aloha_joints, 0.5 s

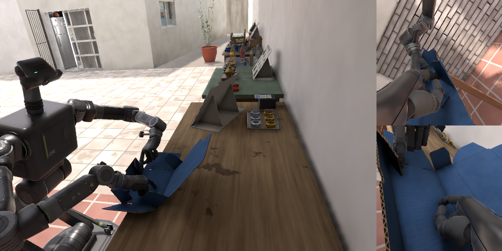R joints 78 46 -77 114 56 -51 27, 512 -76 1, 9 10 -99, 71 70 14, 0, tips 32 77 95, 29 110 121, 6 40 64, -10 37 58, -22 37 55. L joints 62 53 -57 101 119 -54 -82, 484 118 15, 25 -43 -87, 23 90 -38, 0, tips 33 -78 94, 28 -111 121, 5 -40 64, -10 -38 59, -22 -38 54. Torso joints 169. Base. Camera 910 -784 664, -22 88 -42, 97 21 -8
[1.076, 0.931, -0.997, 1.771, 2.078, -0.945, -1.438, 0.00, 0.033, -0.078, 0.094, 0.028, -0.111, 0.121, 0.005, -0.040, 0.064, -0.010, -0.038, 0.059, -0.022, -0.038, 0.054, 1.363, 0.809, -1.349, 1.985, 0.979, -0.888, 0.472, 0.00, 0.032, 0.077, 0.095, 0.029, 0.110, 0.121, 0.006, 0.040, 0.064, -0.010, 0.037, 0.058, -0.022, 0.037, 0.055, 0.169, 0.000, 0.000, 0.000]

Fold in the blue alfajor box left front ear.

[1.137, 0.946, -0.956, 1.757, 2.117, -1.025, -1.394, 0.00, 0.033, -0.078, 0.094, 0.029, -0.110, 0.121, 0.005, -0.040, 0.064, -0.010, -0.038, 0.059, -0.022, -0.037, 0.055, 1.371, 0.791, -1.374, 1.964, 0.997, -0.939, 0.460, 0.00, 0.033, 0.077, 0.095, 0.026, 0.079, 0.126, 0.006, 0.040, 0.065, -0.010, 0.037, 0.058, -0.022, 0.037, 0.055, 0.168, 0.000, 0.000, 0.000]
